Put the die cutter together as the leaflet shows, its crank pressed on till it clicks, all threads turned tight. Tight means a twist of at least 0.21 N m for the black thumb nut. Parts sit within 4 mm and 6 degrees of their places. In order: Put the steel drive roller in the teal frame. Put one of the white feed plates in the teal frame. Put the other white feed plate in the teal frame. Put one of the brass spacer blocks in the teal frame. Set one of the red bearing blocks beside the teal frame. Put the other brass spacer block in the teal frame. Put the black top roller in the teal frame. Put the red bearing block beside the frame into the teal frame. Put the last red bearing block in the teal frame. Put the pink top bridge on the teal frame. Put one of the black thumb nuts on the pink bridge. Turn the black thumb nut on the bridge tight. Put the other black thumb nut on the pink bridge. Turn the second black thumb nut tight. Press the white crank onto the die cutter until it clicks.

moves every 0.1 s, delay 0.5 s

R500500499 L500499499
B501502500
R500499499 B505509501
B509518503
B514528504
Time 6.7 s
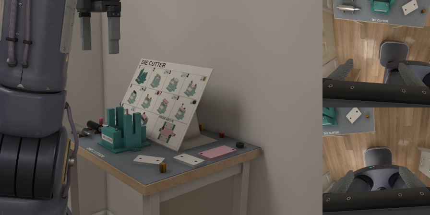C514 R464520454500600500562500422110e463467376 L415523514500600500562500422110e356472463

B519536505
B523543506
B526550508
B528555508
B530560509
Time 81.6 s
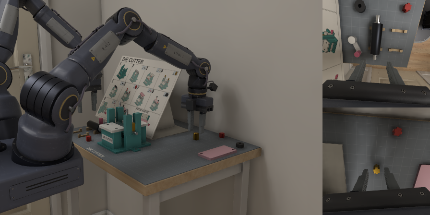C514 R531602567500600500574500432037e470508532 L426591601500600499421500439050e370479589

R500499500
hold
hold
hold
hold
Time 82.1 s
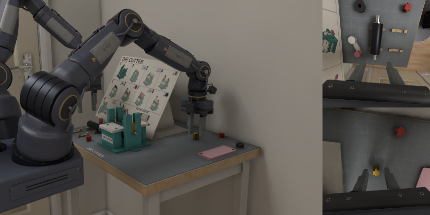C514 R531604567500600500576500435037e470509533 L426591601500600499421500439050e370479589

hold
hold
hold
hold
hold
R500500498
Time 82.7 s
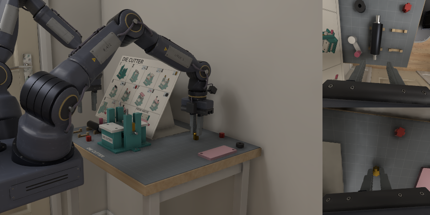C514 R531604567500600500576500435015e471509533 L426591601500600499421500439050e370479589

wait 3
R499492499
R499482499e496494499
R500467500e493488496
R500455500e493484492
R499445499e492480489
R494442499e490479488
R480449498500501500500e480475489
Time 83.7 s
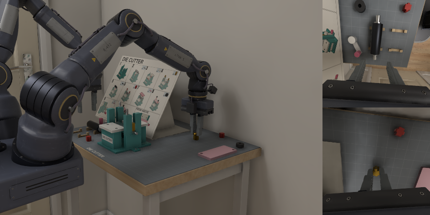C514 R531603567499600499576500435015e470508532 L426591601500600499421500439050e370479589

R463461497500503500500
R448472496500504500500
R442483495500504501500
R439488495500505501500
R439489495499505501500
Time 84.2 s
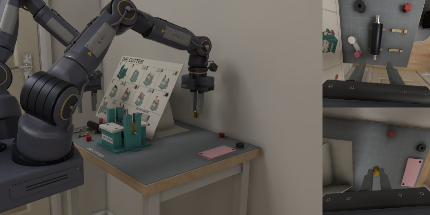C514 R530580567500600500576500435015e466499528 L426591601500600499421500439050e370479589

R439489495499505500500e457482483
R441489495500505500500e459485482
R440489495500505501500e461486480
R440490494500504501500e464489479
R444496495500504500500e468492481
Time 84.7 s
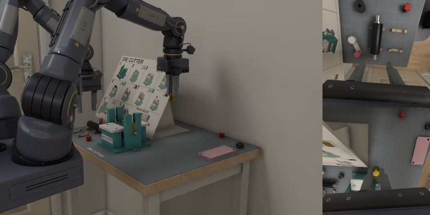C514 R505567566499600501571501430015e446483520 L426591601500600499421500439050e370479589

R450503495499504500500e472496485
R466514497e483501496
R482523498500501501500e492504505 L500500499
R493523499
R498516499
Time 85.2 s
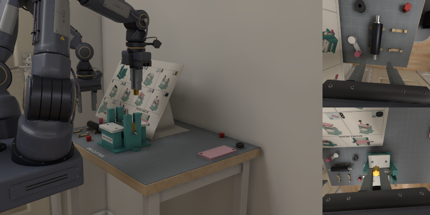C514 R474561564499600500565501424015e425475510 L426591601500600499421500439050e370479589

R500508498
R500502498
hold
hold
hold
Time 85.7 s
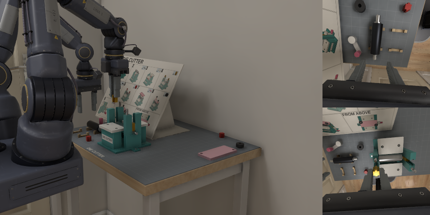C514 R458569563499600499562500421015e416475508 L426591601500600499421500439050e370479589

R500501500
R500503500
R500505499
R500505499
R500504499
R500504499
R500505498
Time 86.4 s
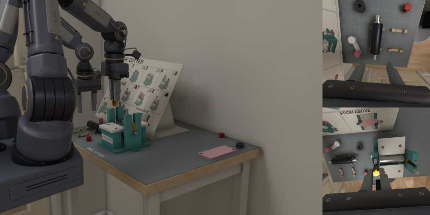C514 R458571563499600500562501421015e417475509 L426591601500600499421500439050e370479589

R500506499
R500499499
hold
hold
hold
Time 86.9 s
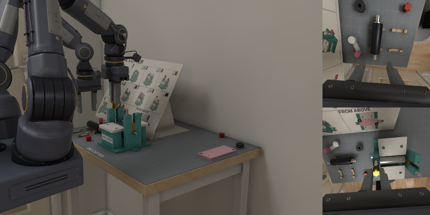C514 R458574563498600500562501421015e417476510 L426591601500600499421500439050e370479589

hold
hold
R500500499
hold
R501501498
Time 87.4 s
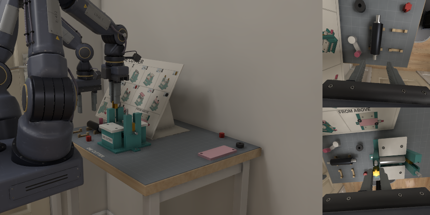C514 R458574563499600500562501421015e417476510 L426591601500600499421500439050e370479589

hold
R501501498
R501501498
R500501498
R500503498
R500504498500500499500
R500505499
R499505499
